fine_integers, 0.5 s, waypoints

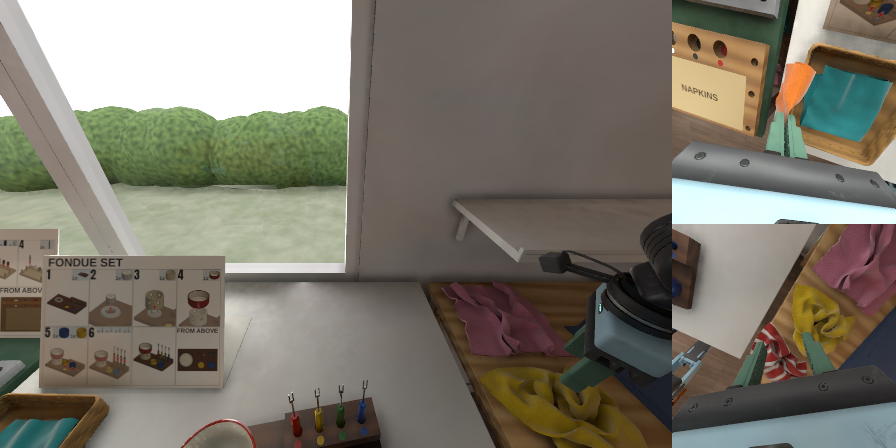R 379 -344 246, 10 0 -100, 71 -70 7, 50. L 323 686 155, -1 24 -97, -1 -97 -24, 3. Base. Head 0 29. Camera 192 0 577, 88 0 -48, 0 -100 0
37865,-34383,24632,28559,11958,1384,5042,32267,68624,15458,-29041,121,110,290,0,0,0,1,4993

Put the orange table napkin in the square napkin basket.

37836,-34356,24653,28560,11960,1384,5042,32146,64560,11497,-28618,90,111,0,13,-8,1,25,4999
